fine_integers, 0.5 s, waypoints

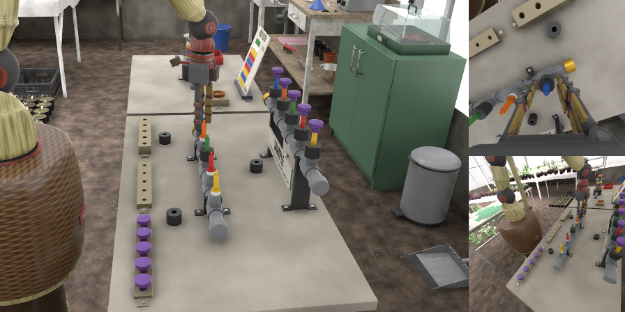R 496 291 106, -1 0 -100, 29 96 0, 46. Camera 505 -1079 697, 6 89 -46, 100 -5 4
49568,29057,10552,-4591,-30988,28,4583

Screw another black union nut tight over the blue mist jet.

49549,29027,10584,12482,-28706,-26,4584
